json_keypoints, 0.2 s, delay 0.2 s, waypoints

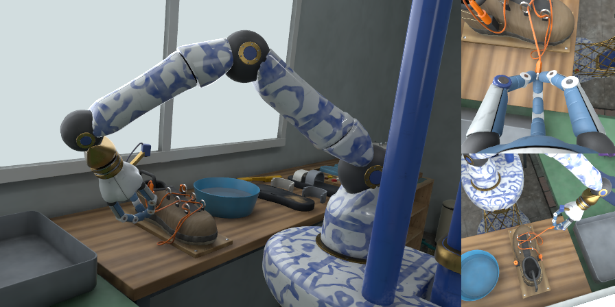R 422 291 108, 11 -61 -78, -91 26 -33, 2, tips 0 -12 145, 8 5 145, -6 3 144. Base. Camera -271 763 431, 67 -72 -20, -71 -69 9
{"arm": {"points": [408.6, 363.7, 202.6, 432.3, 287.7, 112.1, 412.3, 293.5, 104.7], "thumb": [0.0, -11.5, 145.3], "index": [7.7, 5.1, 145.2], "middle": [-5.8, 3.0, 144.0]}, "base": [0.0, 0.0, 0.000]}

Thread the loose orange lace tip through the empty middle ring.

{"arm": {"points": [377.7, 404.2, 206.8, 404.6, 336.0, 111.3, 385.8, 339.6, 105.5], "thumb": [0.0, -8.4, 144.1], "index": [3.3, 1.9, 142.9], "middle": [-3.7, 1.7, 142.3]}, "base": [-0.6, 0.0, 0.000]}
